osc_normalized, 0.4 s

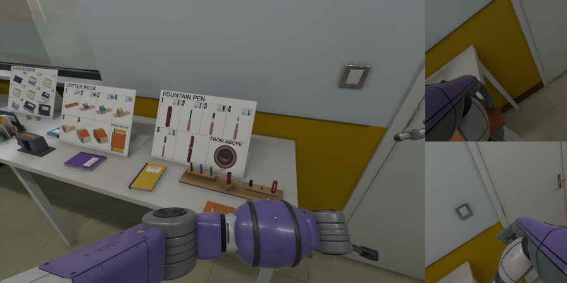R 599 -253 340, 58 58 -57, 71 -71 0, 96, tips 15 -12 123, 21 105 124, 4 106 126, -13 107 122. L 523 -121 0, 0 -1 -100, -100 -1 0, 21, tips 17 -21 107, 18 -70 108, 7 -45 62, -10 -43 55. Base. Head 19 33. Camera 147 29 529, 80 27 -54, 32 -95 0

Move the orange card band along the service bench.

[0.000, 0.000, 0.000, 0.000, 0.000, 0.000, -1.00, 0.000, 0.000, 0.000, 0.000, 0.000, 0.000, 0.000, 0.000, 0.000, 0.000, 0.000, 0.000, 0.000, 0.000, 0.000, 0.000, 0.000, 0.000, 0.52, -0.002, 0.102, 0.037, -0.012, -0.104, 0.042, 0.000, 0.000, 0.000, 0.000, 0.000, 0.000, 0.000, 0.000, 0.000, 0.000, 0.000]
